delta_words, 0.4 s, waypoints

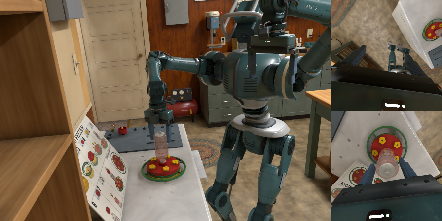R -61 491 1043, 0 100 -1, 88 0 -48, 66. L 291 209 799, 0 100 0, -67 0 74, 110. Base. Camera 653, -3 34 94, 100 8 0

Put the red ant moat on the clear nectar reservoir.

R left 3 up 52 away 4 ccw 1 L right 0 B500500500
